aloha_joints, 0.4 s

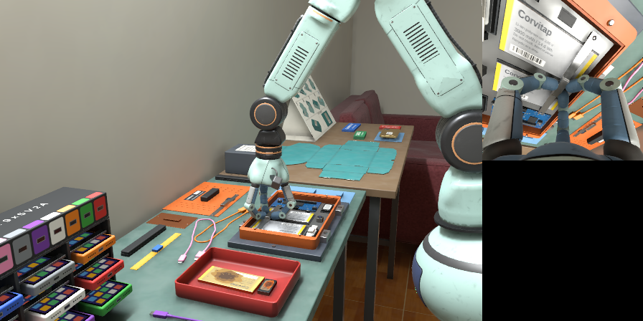R joints -5 15 124 -1 29 5, 372 36 26, 2 1 -100, 100 0 2, 12, tips 0 -16 132, 10 8 131, -11 8 131. Torso joints 192. Base. Camera 43 994 445, 37 -89 -26, -93 -37 -3
[-0.085, 0.270, 2.156, -0.009, 0.510, 0.091, 0.09, 0.000, -0.016, 0.132, 0.010, 0.008, 0.131, -0.011, 0.008, 0.131, 0.192, 0.000, 0.000, 0.000]

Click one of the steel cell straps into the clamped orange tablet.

[-0.085, 0.275, 2.156, -0.010, 0.504, 0.091, 0.00, 0.000, -0.012, 0.130, 0.009, 0.005, 0.129, -0.010, 0.005, 0.130, 0.192, 0.000, 0.000, 0.000]
